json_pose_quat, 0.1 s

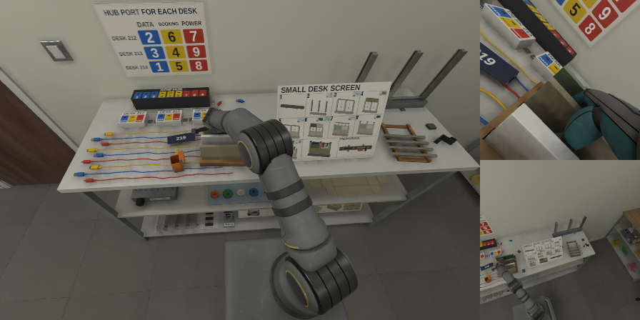R 618 213 55, 0 0 -100, 100 -5 0, 22, tips 13 22 104, 18 57 105, 4 57 105. Base. Camera 13 155 694, 59 -4 -81, -6 -100 0
{"arm": {"position": [0.618, 0.213, 0.055], "rotation": [0.001, 0.725, 0.688, 0.002], "gripper": 0.022, "thumb": [0.013, 0.022, 0.104], "index": [0.018, 0.057, 0.105], "middle": [0.004, 0.057, 0.105]}, "base": [0.000, 0.000, 0.000]}

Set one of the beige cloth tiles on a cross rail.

{"arm": {"position": [0.618, 0.213, 0.045], "rotation": [0.001, 0.725, 0.688, 0.003], "gripper": 0.023}}
